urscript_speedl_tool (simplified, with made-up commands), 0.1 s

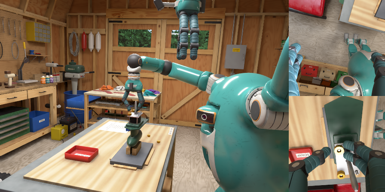R -46 245 1024, 0 100 -1, 97 -1 -26, 23, tips 0 -20 146, 12 20 146, -12 20 147. L 99 -19 542, 0 100 0, 4 0 100, 126, tips 0 75 145, 12 -74 147, -12 -74 147. Base. Camera 485, 1 17 99, 100 -5 0

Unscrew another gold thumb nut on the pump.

right: speedl(in_tool([0.000, 0.000, 0.000, -0.01, 0.10, 0.00]), a=5)
right: rq_move(222)
right: set_thumb([0.000, 0.051, 0.000])
right: set_index([0.000, -0.043, -0.002])
right: set_middle([0.000, -0.049, 0.000])
left: speedl(in_tool([0.000, 0.000, 0.000, 0.00, 0.00, 0.00]), a=5)
left: rq_move(0)
left: set_thumb([0.000, 0.000, 0.000])
left: set_index([0.000, 0.000, 0.000])
left: set_middle([0.000, 0.000, 0.000])
set_base([0.000, 0.000, 0.00])
